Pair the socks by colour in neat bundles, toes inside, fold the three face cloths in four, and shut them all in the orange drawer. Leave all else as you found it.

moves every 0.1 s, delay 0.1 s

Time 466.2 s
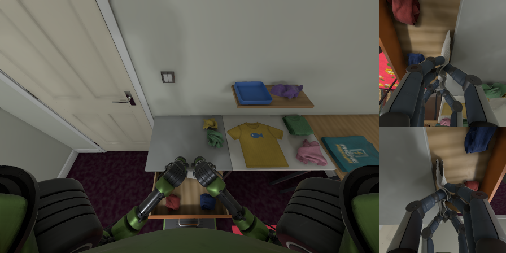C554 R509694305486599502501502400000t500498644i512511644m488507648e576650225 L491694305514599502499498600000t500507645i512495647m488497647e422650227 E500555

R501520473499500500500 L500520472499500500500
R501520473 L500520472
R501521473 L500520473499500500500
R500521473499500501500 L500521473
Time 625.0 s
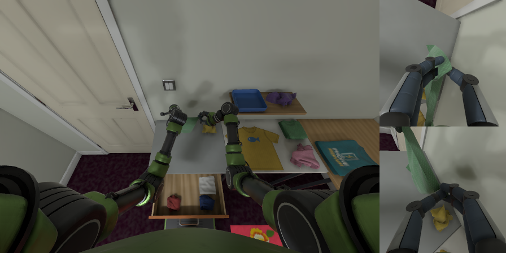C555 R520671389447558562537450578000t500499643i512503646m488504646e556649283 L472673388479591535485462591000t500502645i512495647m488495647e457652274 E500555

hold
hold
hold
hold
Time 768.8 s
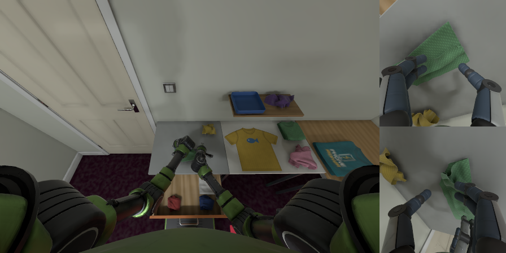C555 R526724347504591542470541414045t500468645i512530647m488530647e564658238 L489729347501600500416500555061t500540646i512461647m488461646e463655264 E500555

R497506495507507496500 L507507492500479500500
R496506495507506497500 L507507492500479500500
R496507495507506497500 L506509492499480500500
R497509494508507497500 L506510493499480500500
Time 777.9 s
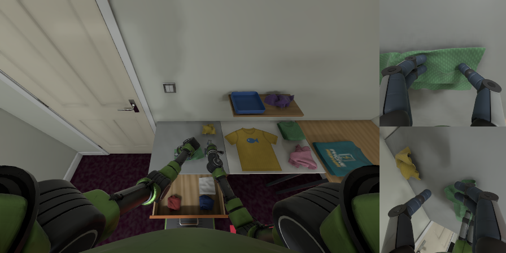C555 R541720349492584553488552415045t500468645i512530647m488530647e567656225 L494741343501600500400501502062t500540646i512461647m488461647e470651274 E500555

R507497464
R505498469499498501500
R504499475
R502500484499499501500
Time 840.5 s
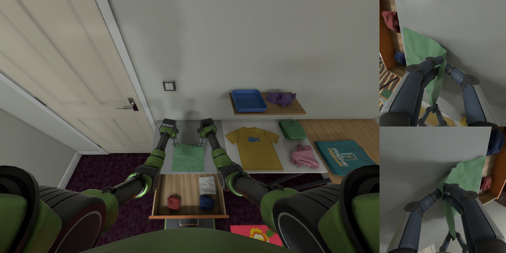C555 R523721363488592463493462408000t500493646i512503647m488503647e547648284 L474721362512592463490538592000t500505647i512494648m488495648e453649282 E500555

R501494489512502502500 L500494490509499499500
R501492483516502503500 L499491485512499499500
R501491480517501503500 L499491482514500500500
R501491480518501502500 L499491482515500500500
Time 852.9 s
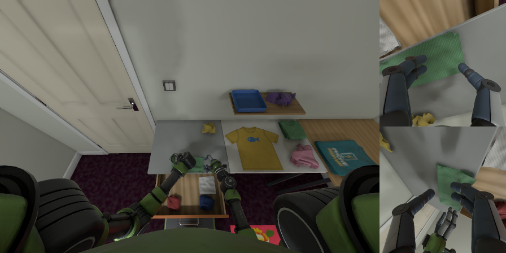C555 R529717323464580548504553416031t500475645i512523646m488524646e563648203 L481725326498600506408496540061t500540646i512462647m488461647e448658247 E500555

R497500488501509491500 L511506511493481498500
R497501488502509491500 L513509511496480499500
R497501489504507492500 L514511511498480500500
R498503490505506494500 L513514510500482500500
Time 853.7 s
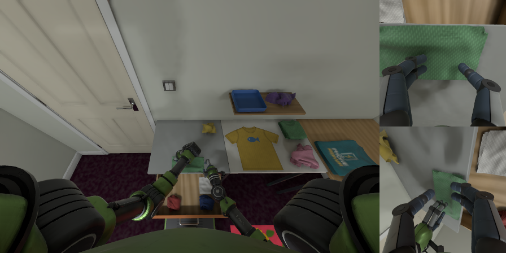C555 R529718318483580557501558419031t500475645i512523646m488524646e580646206 L488732332499600499400499506061t500540646i512462647m488461647e458655262 E500555

hold
hold
R499500499501501500500
hold
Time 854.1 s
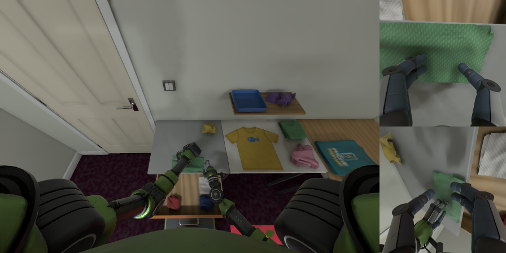C555 R529719317485578560501561421031t500475645i512523646m488524646e583647208 L489735332499600499400499505061t500540646i512462647m488461647e459655263 E500555

hold
R500499499500500500500
R500499499
hold
L499499499
hold
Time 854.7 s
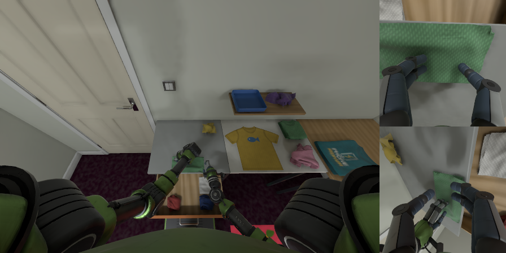C555 R529719317486578561501562421031t500475645i512523646m488524646e584647209 L489735332499600499400499505061t500540646i512462647m488461647e459655263 E500555

hold
L499500499
L499501499
hold
L499501499
L499501499
hold
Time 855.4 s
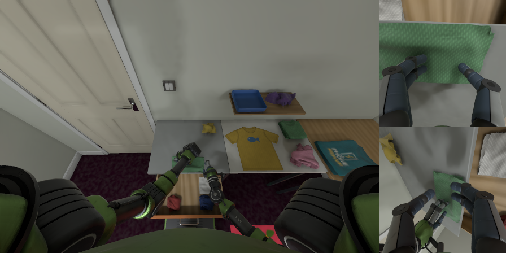C555 R529719317486578561501562421031t500475645i512523646m488524646e584647209 L489735332499600499400499505061t500540646i512462647m488461647e459655263 E500555

L500501499
L500502499
L500502501501502500500
L499502504501505500500
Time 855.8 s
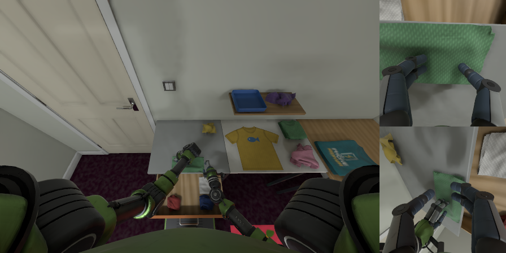C555 R529719317486578561501562421031t500475645i512523646m488524646e584647209 L489736332499600499400499505061t500540646i512462647m488461647e459655263 E500555

L498501507500509500500
L498501510500511499500
L497501511500513500500
L498501512500514500500
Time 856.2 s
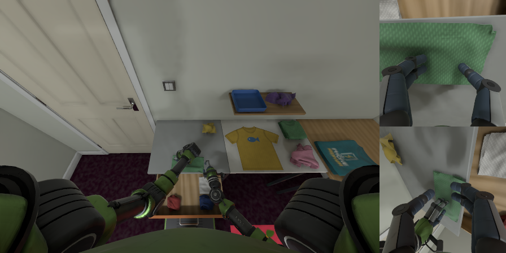C555 R529719317486578561501562421031t500475645i512523646m488524646e584647209 L488736334500600500401500515061t500540646i512461647m488461646e459655264 E500555

L499501513500516500500
L499501514501516500500t500501499
L500501515501517500500
L500501516501518500500
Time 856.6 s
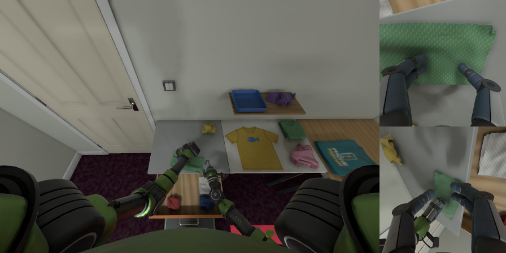C555 R529719317486578561501562421031t500475645i512523646m488524646e584647209 L488736338500600499404500529062t500540646i512461647m488461646e460655265 E500555

L501501516501519500500
L501501516501519500500
L502501516501519501500
L503500516501519501500
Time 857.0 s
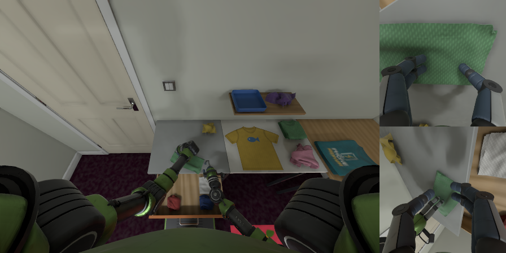C555 R529719317486578561501562421031t500475645i512523646m488524646e584647209 L489736344500600500414500551063t500541645i512461647m488461646e460654266 E500555

L504501515501520501500
L505501514500520500500t500500501
L505501513500520500500
L506501511501520500500
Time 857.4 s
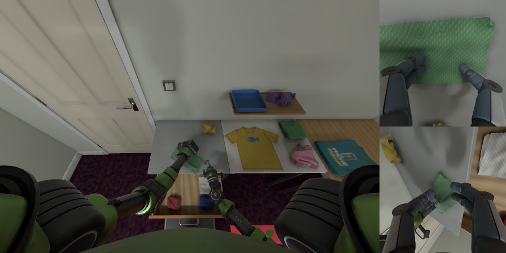C555 R529719317486578561501562421031t500475645i512523646m488524646e584647209 L490736349500600500427500568063t500541645i512460647m488461646e460654268 E500555

L506501510501521500500m500501501
L507501508501521500500t500499500
L507501507501520500500
L507501506501520500500
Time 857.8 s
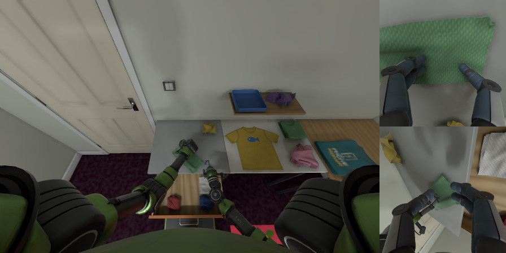C555 R529719317486578561501562421031t500475645i512523646m488524646e584647209 L492736353500600500445500583062t500540646i512460647m488461647e460654268 E500555

L507501504501519500500i500501500
L507501502501519500500
L507501501501518500500i500502500
L507501499500518500500
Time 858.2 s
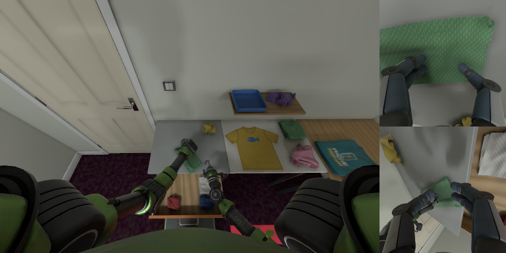C555 R529719317486578561501562421031t500475645i512523646m488524646e584647209 L494736354500600500461500592061t500540646i512460647m488462647e459654267 E500555

L506501498500517500500m500499500
L506501497501517500500m500498500
L505501496501516500500m500497500
L505501495501515500500m500496500
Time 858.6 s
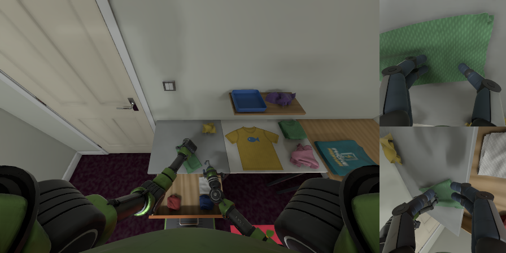C555 R529719317486578561501562421031t500475645i512523646m488524646e584647209 L497736354499600500483500598060t500540646i512462647m488463647e458655265 E500555

L504501494500514500500
L503501493500513500500m500496500
L502501494500510500500i500499500
hold
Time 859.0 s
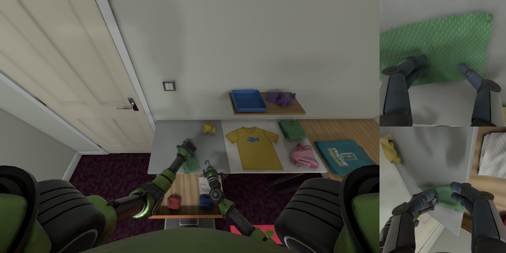C555 R529719317486578561501562421031t500475645i512523646m488524646e584647209 L498736353499600501496499600061t500540646i512462647m488462646e457655264 E500555

L500501497
hold
Li500499500
hold
hold
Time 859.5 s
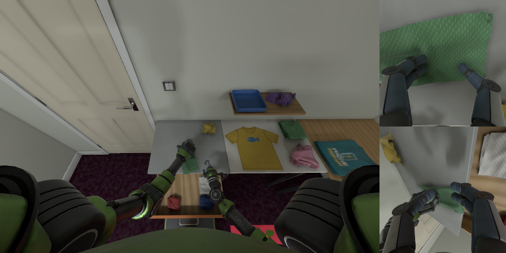C555 R529719317486578561501562421031t500475645i512523646m488524646e584647209 L499736352499600501502499600062t500540646i512461646m488461646e457655263 E500555

hold
L499502498
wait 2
L501502497500502500500i500499501
L502502497500503500500
L504502496500505500500m500498501
L505502495501505500500
L507502493501506499500
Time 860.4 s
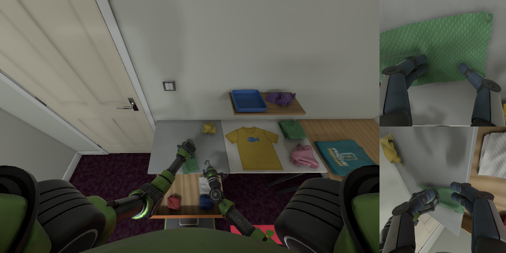C555 R529719317486578561501562421031t500475645i512523646m488524646e584647209 L499736352499600500505500600062t500540646i512461647m488460647e457655263 E500555

L507502491500506499500i500499500
L507502490500507499500
L506502488500507500500
L506502487501507500500m500499500
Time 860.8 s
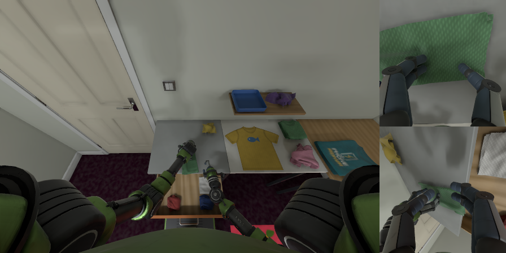C555 R529719317486578561501562421031t500475645i512523646m488524646e584647209 L502736350500600501512499599062t500540646i512461647m488461647e457656262 E500555

L505502486501507500500
L504502486500507500500
L503502487500506500500
L501502488500506500500
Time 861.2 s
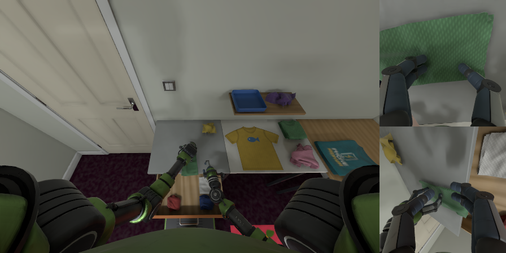C555 R529719317486578561501562421031t500475645i512523646m488524646e584647209 L503736347499600501520499598061t500540646i512461647m488462646e456656259 E500555

L500502489500505499500
Li500498500m500497501
hold
L499502496
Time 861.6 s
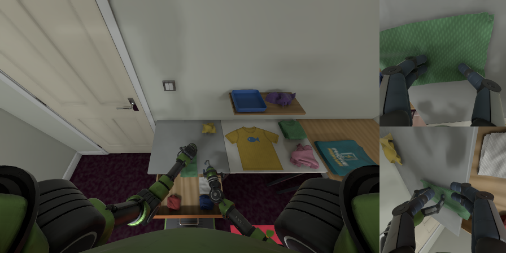C555 R529719317486578561501562421031t500475645i512523646m488524646e584647209 L504736344500600501526499597061t500540646i512461647m488461647e454657257 E500555

hold
hold
hold
hold
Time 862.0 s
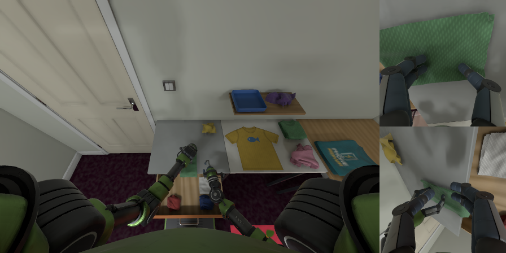C555 R529719317486578561501562421031t500475645i512523646m488524646e584647209 L504736344500600501526499597062t500540646i512460646m488462647e454657257 E500555

hold
L499496497i500500501
R499500499 L499489496m500496501
R498500499 L499481494501500500500i500501500m500497500
R497500498 L498474491502500500500m500501500
R495500496 L496472486505498499500m500502499
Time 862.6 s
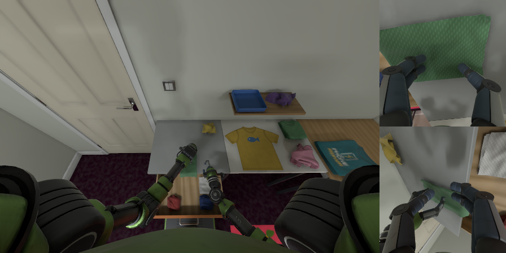C555 R528719317485578561501561421031t500475645i512523646m488524646e584647209 L504731342500600502526499597063t500540646i512461647m488458647e453657254 E500555

R493501495 L494473480509497497500
R490501493 L491478474512495495500
R487502491 L488483468515494494500m500501500
R485502489501500500500 L486490464516494494500
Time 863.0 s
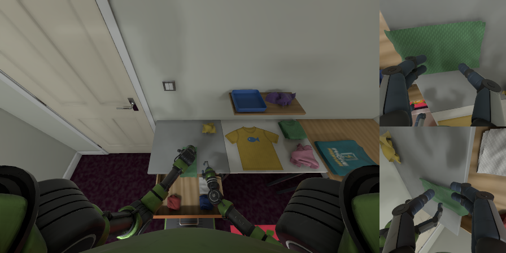C555 R526719316486578561501562421031t500475645i512523646m488524646e586647211 L502724337503599511522489597062t500540646i512461647m488461647e447658246 E500555

R483503489 L485495461517494494500
R483503489501500500500 L484499460517494494500
R482504488501500500500 L484500460518494494500
R483503488 L484501460518494494500
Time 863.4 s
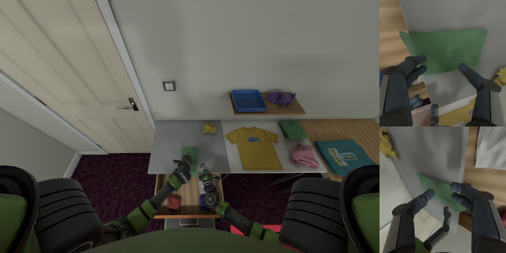C555 R520721312485577562501563422031t500475645i512523646m488524646e591648220 L496723323508594532512467594061t500540646i512461647m488461647e431656229 E500555

R483504488501500500500 L485501461518494493500
R484503489 L485501463517494493500
R485503490501499500500 L487500467517494493500
R487502492501499500500 L489500472514496494500
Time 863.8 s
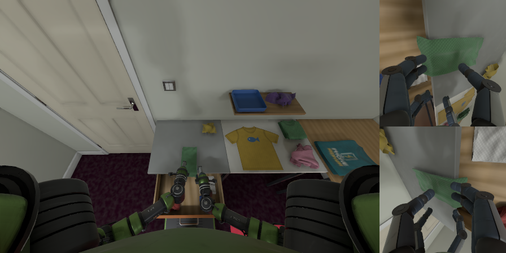C555 R516722309485577563501563423031t500475645i512523646m488524646e592649226 L492723313511587548505451587061t500540646i512461647m488461647e420653226 E500555

R490502493 L492499479510497496500
L495500487506498498500
R497501497
L499500497
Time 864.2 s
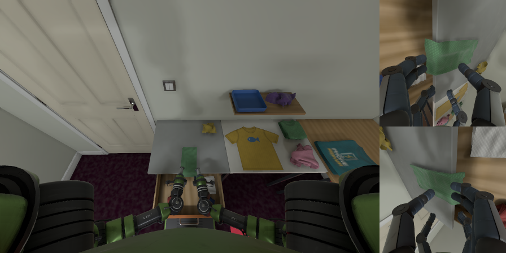C555 R513722307485576563501564423031t500475645i512523646m488524646e592650230 L490723306513580558499441581061t500540646i512461647m488461647e412650230 E500555

hold
hold
hold
R499502499502500500500t500491500i500509500m500509500 L500502498502500500500
R497506497503500500500t500485500i500516500m500515500 L500506496504500500500
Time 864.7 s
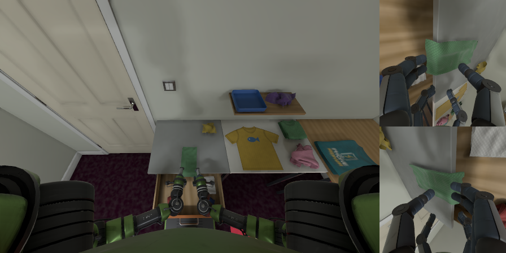C555 R513722307485576563501564423031t500475645i512523646m488524646e592650231 L490723306512580559499441581061t500540646i512461647m488461647e411650231 E500555

R496510495506501500500t500486500 L500510494508500500500
R495514493508500500500m500509500 L500513493511500500500
R494516492510500500500 L500515493514500500500
R494518492511500500500 L501517493515501500500
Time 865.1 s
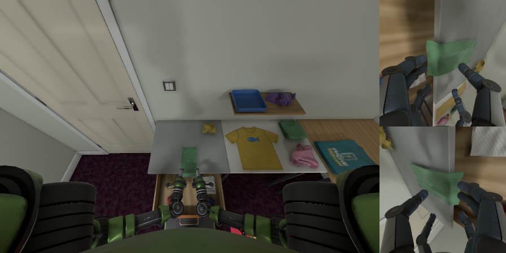C555 R511726305485572568501569428060t500461645i512538646m488538646e589652236 L489726304512574566499434575061t500540646i512461647m488461647e413651236 E500555

R495519493510500500500 L501519494513501499500
R497520495509500500500 L501520495511501499500
R498521497508500500500 L500521497509500500500
R499522499508500500500 L501521499508500500500
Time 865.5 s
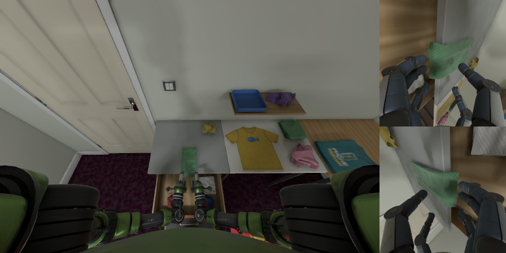C555 R510731304485564575501576435061t500460645i512539646m488539646e584654240 L490731303513565575499424566061t500540646i512461647m488461647e417653240 E500555

R499521502507500500500 L500520501507500500500
R500519505507500500500 L500519504506500500500
R500516509505500500500 L500516509505500500500
R500513513504500500500 L500513513504500501500
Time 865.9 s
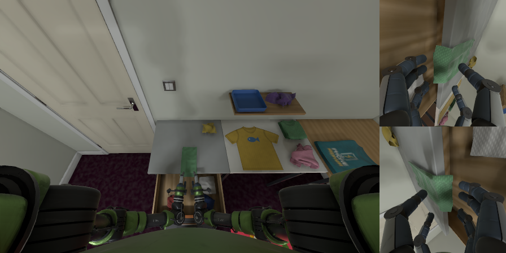C555 R510738305485557581501582443061t500460645i512539646m488539646e573656242 L490738304513557581499419558061t500540646i512461647m488461647e427656242 E500555

R500509516503500500500 L499509516503500501500
R500505518 L500505518
R500501518 L500501518
R500496517 L500497517
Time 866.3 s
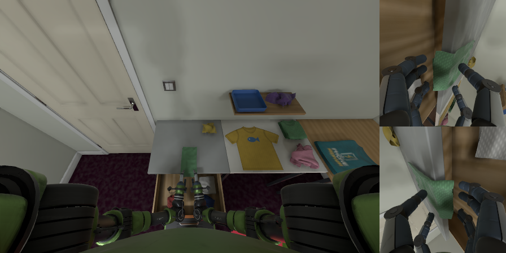C555 R510741309485554583501584445061t500460645i512539646m488539646e569657241 L490741308513555583500417555061t500540646i512461647m488461647e432657241 E500555

R500491513499500500500 L499491513499499500500
R500486509497500500500 L499486509497499500500
R500483505495500500500 L499483506495500500500
R500482502494500500500 L500482503494500499500
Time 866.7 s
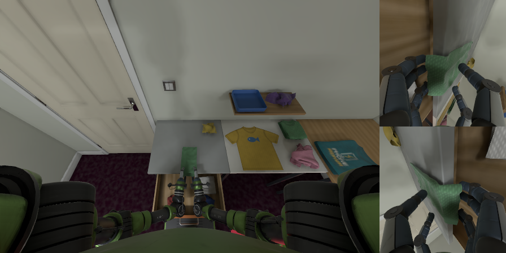C555 R510739314485555582501583444061t500460645i512539646m488539646e570657239 L490739313513556582499417556061t500540646i512461647m488461647e431657239 E500555

R500484501495500500500 L500484501
R500486500 L500486500497500500500
R500491500498500500500
L500495500
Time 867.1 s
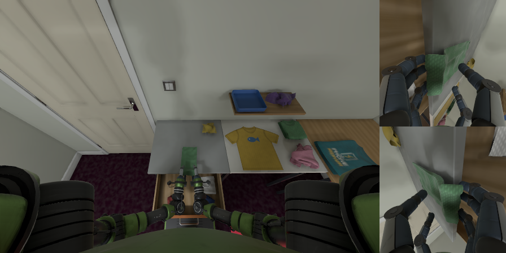C555 R510734315485560579501580439061t500460645i512539646m488539646e577655236 L490734314513561579499421561061t500540646i512461647m488461647e424655235 E500555

hold
hold
hold
R500498499501500500500 L500498499
R499497498502500500500 L499497498501500500500
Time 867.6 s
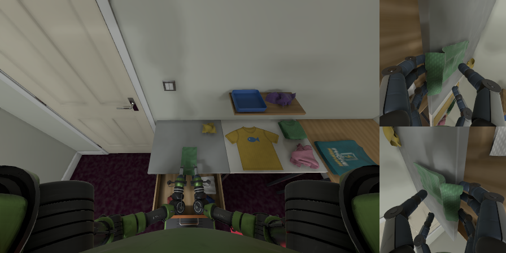C555 R510733315485561578501579439061t500460645i512539646m488539646e577655236 L490733314513561578499421561061t500540646i512461647m488461647e424655235 E500555

R498495497503500500500 L498496498503500500500
R498494497504500500500 L498494498505500499500
R498493497506500500500 L498493498506500499500
R498492498507500500500 L499492498507500500500
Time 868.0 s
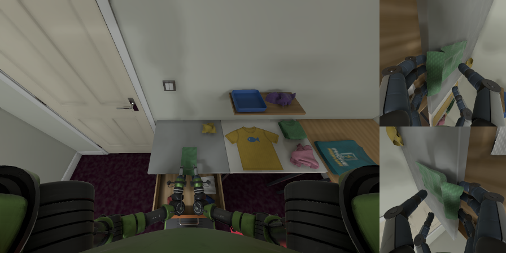C555 R509731314485558580501581442061t500460645i512539646m488539646e577655237 L489732314513558580499419559061t500540646i512461647m488461647e423655235 E500555

R499492499508500500500 L499492499508500500500
R499492500509500501500 L499492500510500500500
R500493502510500501500 L499493502510500500500
R500494503510500500500 L500493504510500500500
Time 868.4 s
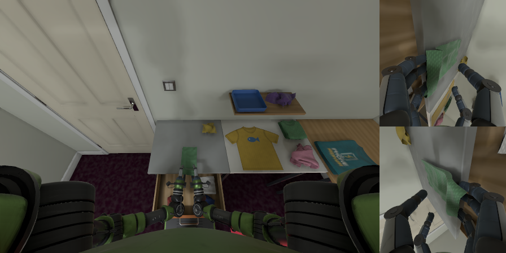C555 R509729314485550585501586449061t500460645i512539646m488539646e575656238 L489729314513550585499414551061t500540646i512461647m488461647e425655237 E500555

R500495505509500500500 L500495505509500500500
R499496506507500500500 L500497505507500501500
R499498506505500500500 L500498505505500500500
R500499504 L500499505
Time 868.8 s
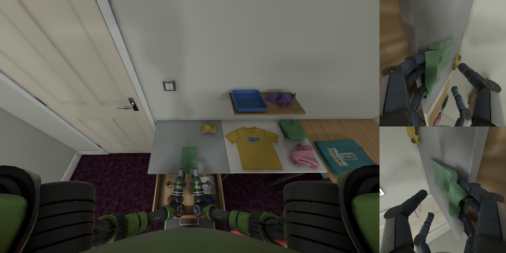C555 R509727316485543589500590457061t500460645i512539646m488539646e573656239 L489727315513543589499410543061t500540646i512461647m488461647e427656237 E500555

hold
hold
hold
R500500500
